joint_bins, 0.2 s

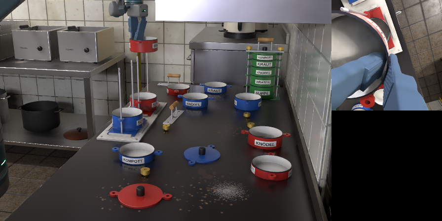R joints -45 45 52 0 83 -2, 521 492 278, 0 -1 -100, -73 68 -1, 3. Torso joints 19. Base. Camera 843 -1022 505, -13 94 -32, 99 13 0

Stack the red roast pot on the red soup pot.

126 129 138 128 117 131 0 128 128 128 128
